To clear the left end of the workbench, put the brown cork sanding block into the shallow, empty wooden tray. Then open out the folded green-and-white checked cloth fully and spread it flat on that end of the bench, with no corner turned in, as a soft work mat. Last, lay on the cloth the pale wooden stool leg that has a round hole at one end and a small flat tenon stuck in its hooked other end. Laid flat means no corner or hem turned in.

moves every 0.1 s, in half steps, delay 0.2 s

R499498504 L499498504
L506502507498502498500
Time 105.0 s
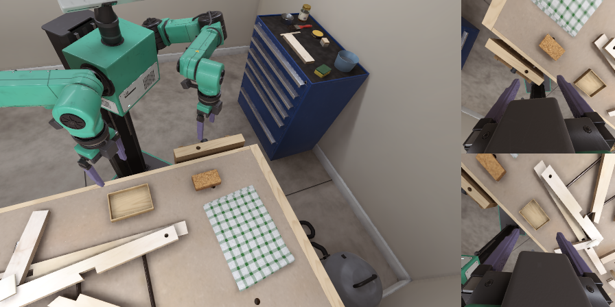C555 R441650328500600500461500408080e370604344 L501664383500600500461500408080e500612457

R498498502 L515506513497504497500
L534514525494508491500
L558522538489514486500
L573528549486518483500
L582530553485520479500
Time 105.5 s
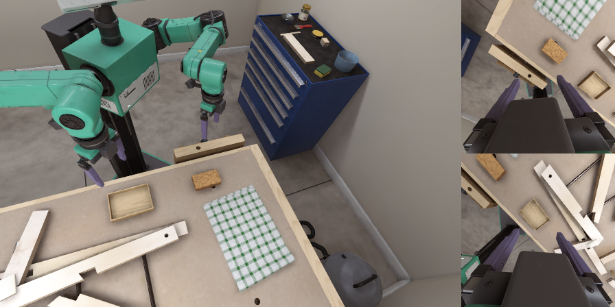C555 R441650328500600501461501408080e370604344 L507666386505600497457499410080e501614461

L584532555485522479500
L584532553483522479500e502528588
L584532553483522479500
L584530553484522477500
L584530553484520477500
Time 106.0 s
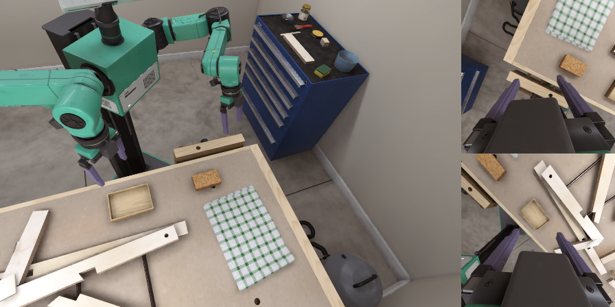C555 R441650328500600501461501408080e370604344 L532676401521595477438495422080e504622488

L584530553483520479500
L580530552483520479500
L575528549485520479500
L558520538490516484500
L539512526493510489500
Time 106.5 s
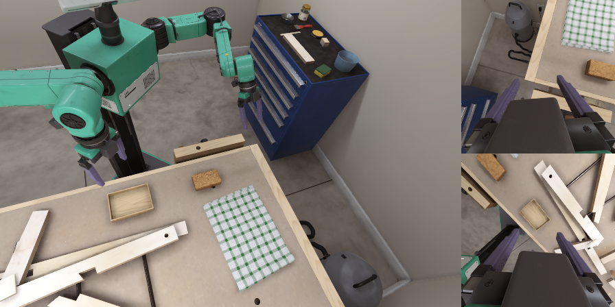C555 R441650328500600500461500408080e370604344 L554685414532585458423498436080e500632505

L519504512
L505500505497500497500
L498498500500500498500
hold
L498498500
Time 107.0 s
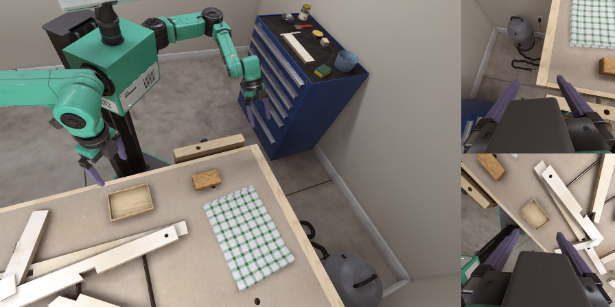C555 R441650328500600500461500408080e370604344 L560686417535582454420500440080e498634508

hold
R502504498502500498500
R506512492505502495500e503518485
R512520489508502492500e504532474 Le500494500
R519530485512502491500e506544466 L498498500
R529540485514502489500e511552460
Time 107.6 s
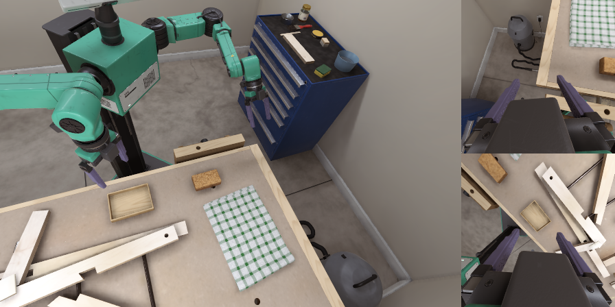C555 R443653327503600504460505408080e370608341 L560687417535582454420500440080e498634508

R540552487516502488500e521560456
R550562495518498490500e530572452
R563568504518494490500e544578451
R575574516517488492500e557574454
R585580530513484495500e573568461
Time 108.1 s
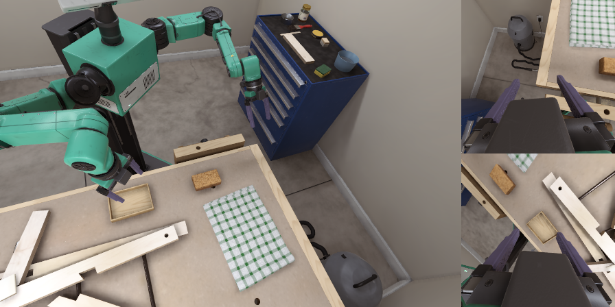C555 R455667324512597520463524410080e376625329 L560686417535582454420500440080e498633508

R592582545509478496500e585566466
R596582560505472497500e597562474
R594578571500468498500e603548485
R589570576493464497500e605532494
R581564578487462499500e608518504
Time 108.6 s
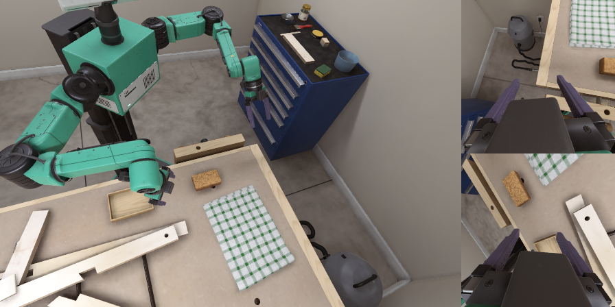C555 R480690337508595531484532407080e400641321 L560687417535582454420500440080e498633508

R573558578481462498500e604512513
R563550570479464497500e595504519
R553542560477466497500e588498525
R544534549477468497500e574492526
R538526539478472495500e564488526
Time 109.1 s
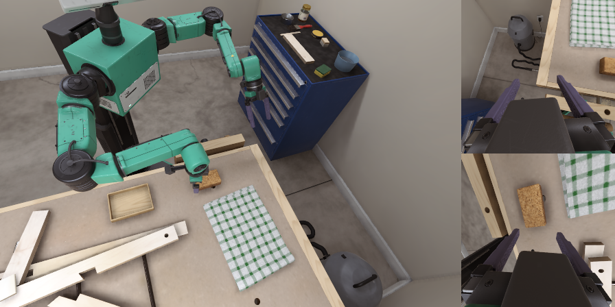C555 R499705355499599517517517403080e427644325 L560687417535582454420500440080e498633508

R529518528481476496500e549490524
R521512518485482495500e535492519
R511508512489490496500e526494515
R503502505
R498500502500498500500
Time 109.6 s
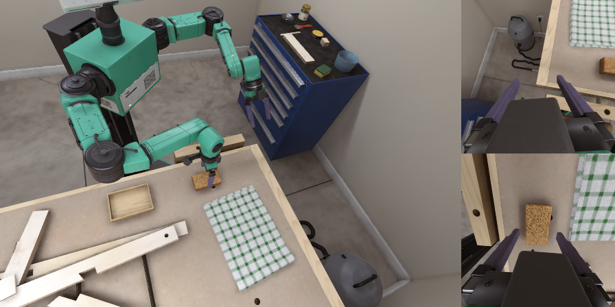C555 R506710362500600500536501407080e439641330 L560686417535582454420500440080e498633508

R498498500
hold
hold
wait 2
R496498499
R494498499
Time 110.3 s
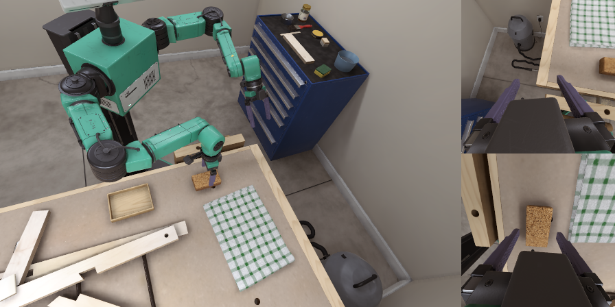C555 R507710362500600500537501407080e439641331 L560687417535582454420500440080e498633508

hold
hold
hold
R498508502
R498520502
R500534502498500498500
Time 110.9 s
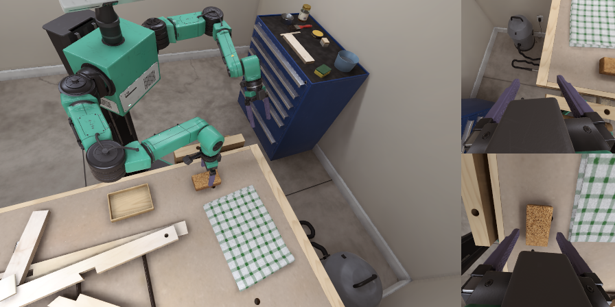C555 R506710362500600500537501407080e439642331 L560686417535582454420500440080e498633508

R500544502
R498538502500498498500
R498528502
hold
R498504500
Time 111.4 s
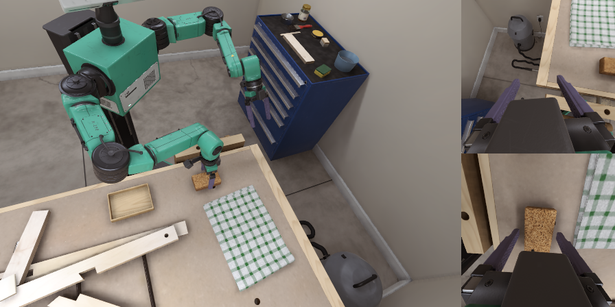C555 R507720363500600500537500407080e440646332 L560687417535582454420500440080e498633508

hold
R498498500500500500470
hold
hold
hold
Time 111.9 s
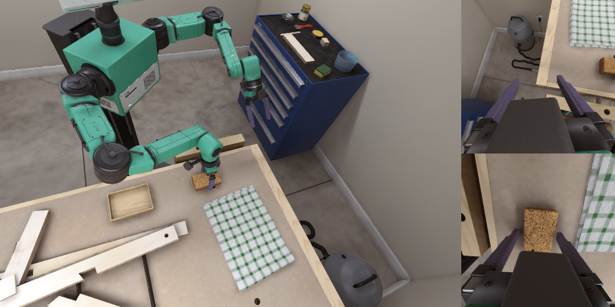C555 R507721363500600500538500407068e440646332 L560686417535582454420500440080e498633508

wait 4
R498494500 L498494500
R498484500e502484502 L498484500e502486498
R498470500e502466502 L498468500e502468498
R496456501e502456502 L496456501e502458498
R496446501e502454500 L496446501e503454497
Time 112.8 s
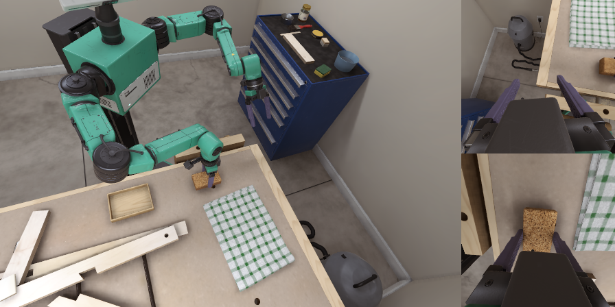C555 R507719363500600500538500407061e440645332 L560684417535582454420500440080e498632508

R496448499e502458502 L496450501e502458498
R498454498e502458502 L498454498e502458498
R498458500e502460502 L498458498e502458498
R498460500e502462502 L498460500e502462498
R498460500e502462502 L498458500e502462498
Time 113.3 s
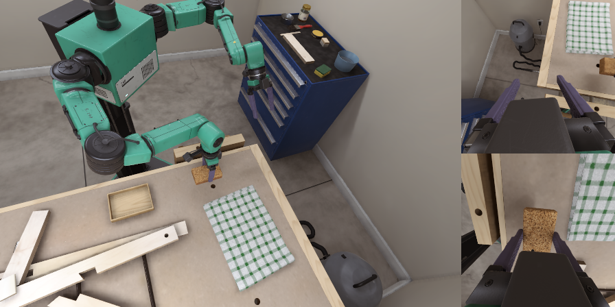C555 R507705363500600500538500407061e440631332 L560670417535582454420500440080e498618508

R498462500e503464503 L498462500e502462498
R498458500e503460503 L496460501e502460498
R498462500e503458503 L496462501e502458498
R498474500e505468503 L498472500e502466498
hold
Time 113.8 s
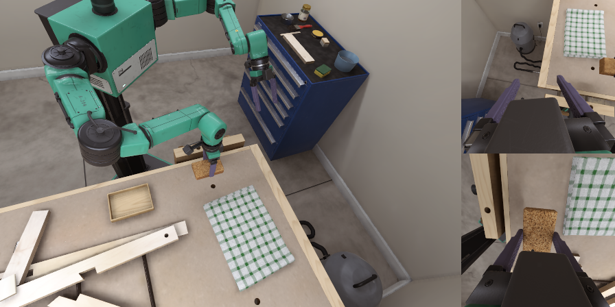C555 R507694363500600500538500407061e440620332 L560660417535582454420500440080e498608508

hold
R498496500
hold
hold
R487500495
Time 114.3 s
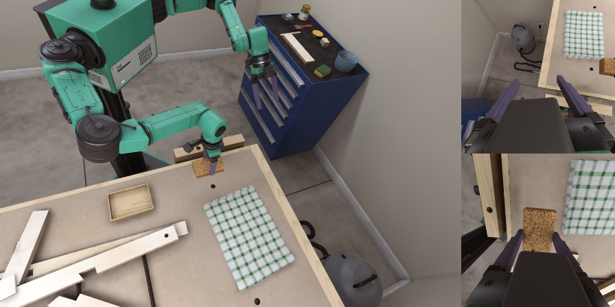C555 R507693363500600500538500407061e440618332 L560659417535582454420500440080e498606508

R473504490
R451510483
R433514474
R417518468
R410522463
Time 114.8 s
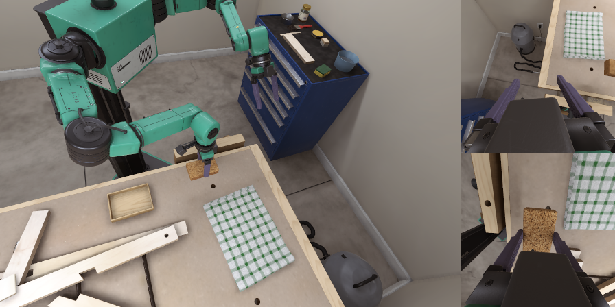C555 R498695360501600500538499407061e432618327 L560659417535582454420500440080e498606508

R407522462
R408522464
R408522466
R410522465
R408524464
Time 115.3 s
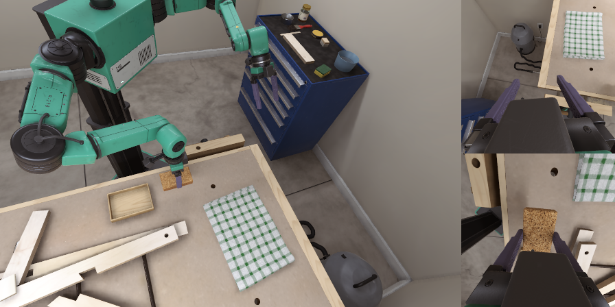C555 R476701351501600500538499407061e413618322 L560659417535582454420500440080e498606508

R408522464
R408522464
R410522465
R415520468
R424518472
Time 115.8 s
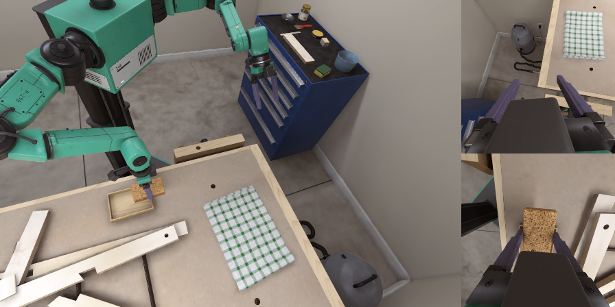C555 R449708340501600500538500407061e384613325 L560659417535582454420500440080e498606508

R446512480
R467506489
R485502495
hold
hold
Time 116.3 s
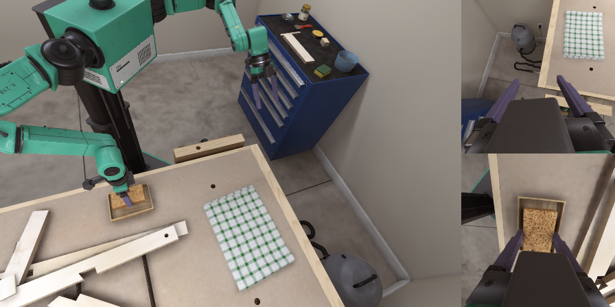C555 R437711335501600500538500407061e375609329 L560659417535582454420500440080e498606507

hold
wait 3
R500498502
hold
hold
hold
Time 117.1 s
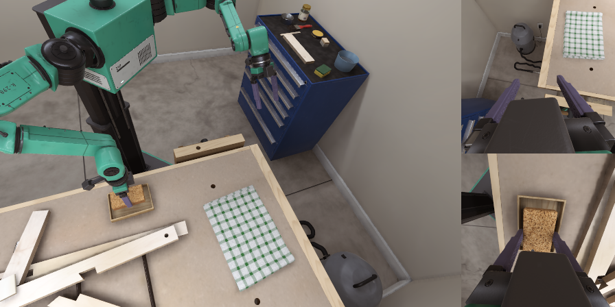C555 R437711335500600500538500407061e375609329 L560659417535582454420500440080e498606508

R498506500
R498516500
R498526502
R498532502500502500500
R500526500
R500518500500500500510
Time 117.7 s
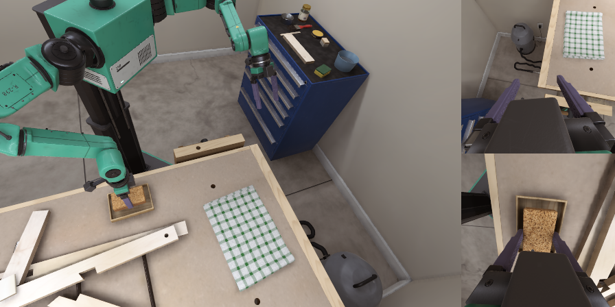C555 R437716335500600500537500407061e378611327 L560659417535582454420500440080e498606508

R498510500500500500509
hold
hold
hold
R498498502
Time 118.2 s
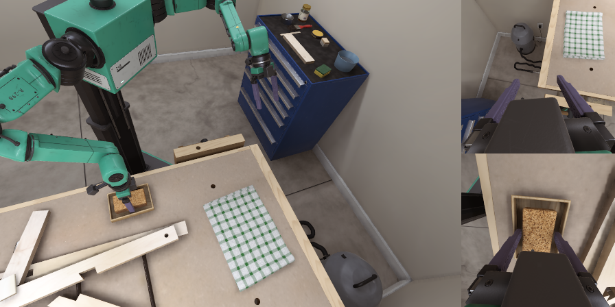C555 R437720335500600500537500407070e380612326 L560659417535582454420500440080e498606508

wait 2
R498484502
R500468502
R509444502500502498500
R526430506499506496497
R560446511500512490500
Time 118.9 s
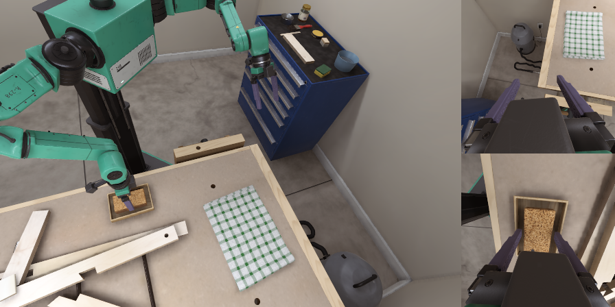C555 R438713335501600500536499407070e377610328 L560659417535582454420500440080e498606508

R592474516500520484500
R611490518501522479500
R613496517499522480497 L500500500
R611498518499524480500e575522479
R611496518499524478500
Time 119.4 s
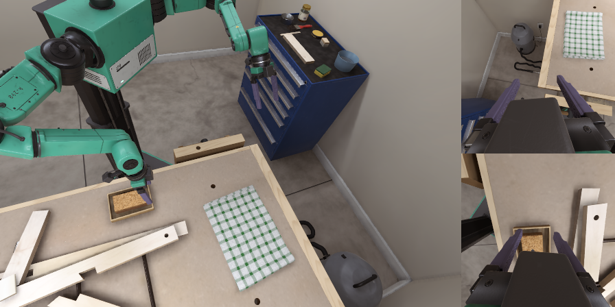C555 R462706338514599498520495402064e387614324 L560659417535582454420500440080e498606507

R611494518499522478500
R609496518499522478495
R610496516499524478500
R610498516501524477500
R610498516501522477500e579524515
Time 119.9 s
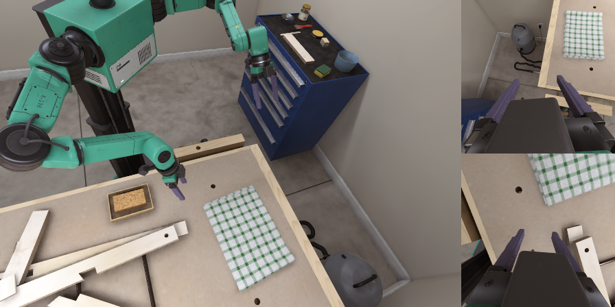C555 R492705343532594493497493400059e408620322 L560659417535582454420500440080e498605508

R610496516499522478496
R610494516499524478500
R608496514499524478500
R606498513499522478500
R603504509497520480497e573528551
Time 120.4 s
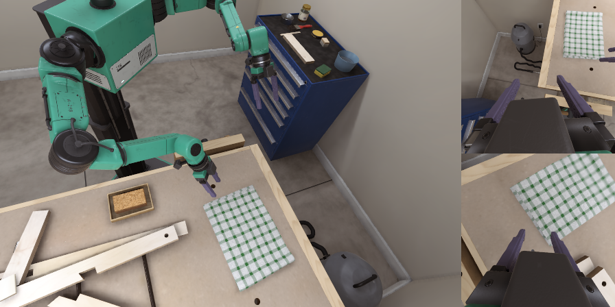C555 R522704346547587484474496403055e429628329 L560659417535582454420500440080e498605508

R595516501498516484500e571526558
R585530495499512486500e562530564
R571542488
R558544483499504494500
R539536483
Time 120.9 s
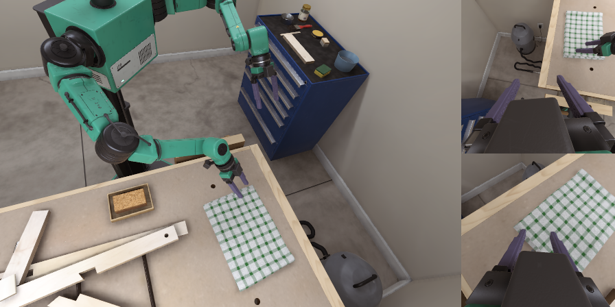C555 R547711347554581477461500408052e446635344 L560659418535582454420500440080e498605508

R522526489
R506514492
hold
hold
hold
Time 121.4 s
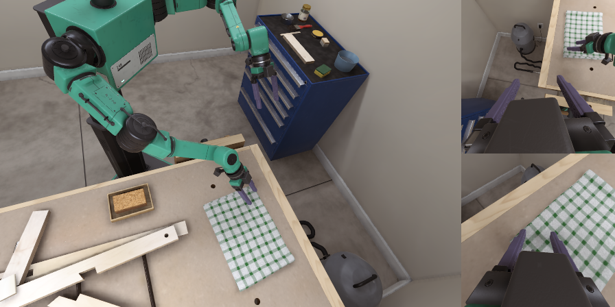C555 R554717344555580476461500408052e452639354 L560659418535582454420500440080e498605508

hold
R498498498
R498500500
R498504500
R498508500
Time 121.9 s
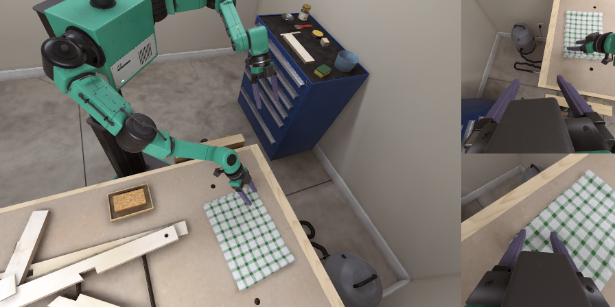C555 R554717344555580476461500408052e452639354 L560659418535582454420500440080e498605508

R500508500
R500508502
R498508500
R496508501
R496508501
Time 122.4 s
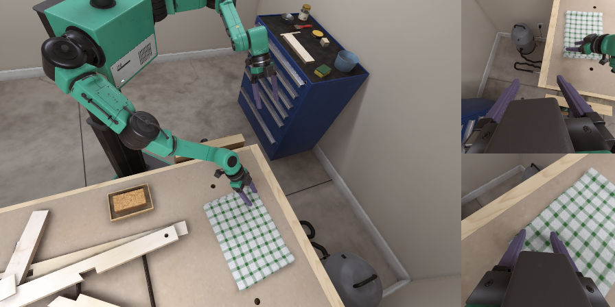C555 R555720344555580476461500408052e453640357 L560659418535582454420500440080e498605508

R496508501
R494506499
R494506501
R494508499
R494510499
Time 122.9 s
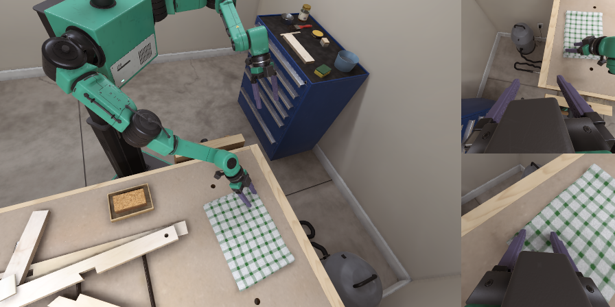C555 R555722344556580476461500408052e454642361 L560659418535582454420500440080e498605508

R496496501
hold
hold
R496500499
hold
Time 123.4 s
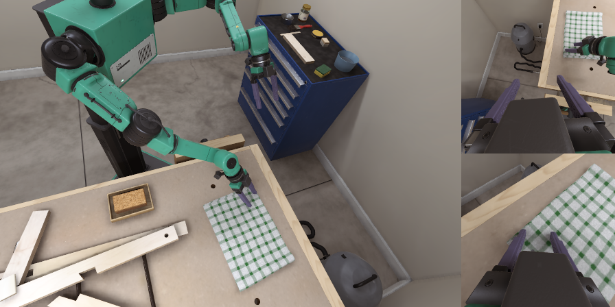C555 R555722344556580476461500408052e454642361 L560659417535582454420500440080e498605508

R492498500
hold
R494500499
R496502499
R496500499500500500490
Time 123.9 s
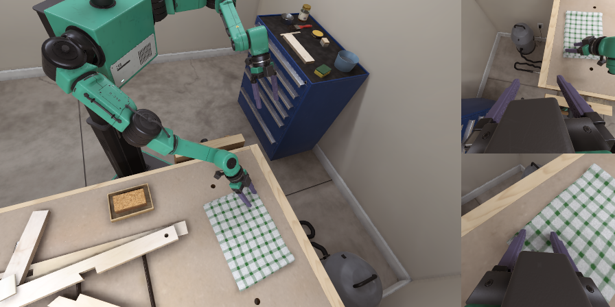C555 R555722344556580476461500408052e454642361 L560659418535582454420500440080e498605508

R494500499500500500490
R494500499500500500490
R495500497498500500495
hold
hold
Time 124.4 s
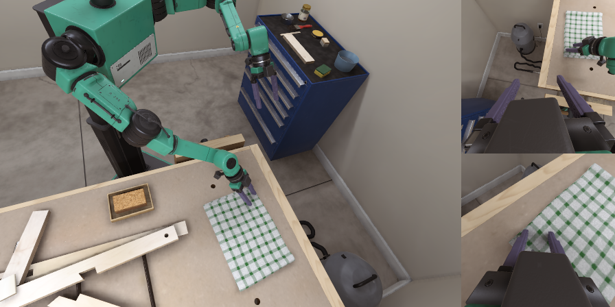C555 R555722344556579476461500408041e454642361 L560659418535582454420500440080e498605508

R493500497500500502500
hold
R493500497500500500490
hold
hold
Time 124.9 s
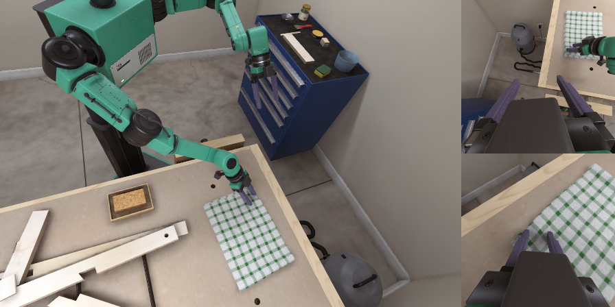C555 R555722344556580477461500408028e454642361 L560659418535582454420500440080e498605508

hold
R496500499498500502490
R496500499498500502490
R495500497500502500494
hold
